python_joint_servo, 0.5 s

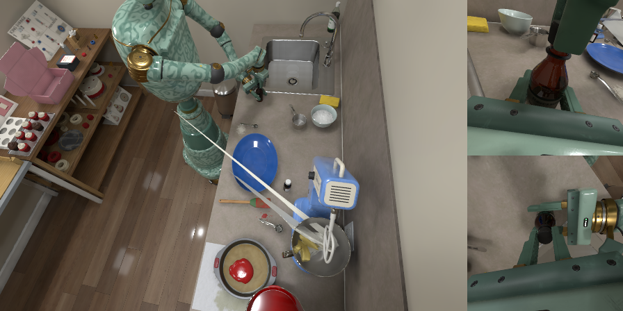R joints 68 -13 -95 44 100 -88 -149, 463 81 1046, 1 0 -100, -83 56 -1, 23. L joints 30 26 -82 64 -106 -32 -10, 480 67 962, 75 -63 -21, -65 -76 0, 44. Torso joints 572. Base. Camera 633 -938 2130, -19 43 -88, 98 19 -12
right.servo_j([1.195, -0.222, -1.666, 0.775, 1.745, -1.539, -2.607])
right.gripper.move(0.023)
left.servo_j([0.530, 0.447, -1.426, 1.114, -1.843, -0.552, -0.173])
left.gripper.move(0.044)
torso.move(0.572)
base.move(0.000, 0.000, 0.000)

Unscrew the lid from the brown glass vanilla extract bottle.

right.servo_j([1.244, -0.159, -1.652, 0.919, 1.783, -1.603, -2.510])
right.gripper.move(0.000)
left.servo_j([0.529, 0.447, -1.424, 1.116, -1.841, -0.549, -0.181])
left.gripper.move(0.035)
